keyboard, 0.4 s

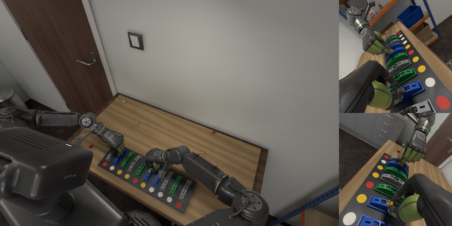R -99 816 385, -20 98 -8, -84 -13 52, 1, tips 15 35 124, 16 57 126, 6 45 65, -10 41 58, -22 41 52. L -263 815 469, 16 99 -5, -90 16 41, 1, tips 15 -35 125, 16 -57 126, 6 -44 64, -10 -42 58, -22 -41 52. Base. Camera 883, -1 74 67, 100 1 0

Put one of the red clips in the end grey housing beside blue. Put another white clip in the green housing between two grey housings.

R> z8 thumb 0 -4 0 index -1 7 -1 middle 0 -1 6 ring 0 -1 3 little 0 -1 4 L> z10 thumb 0 5 0 index -1 -7 0 middle 0 0 4 ring 0 0 3 little -1 1 3
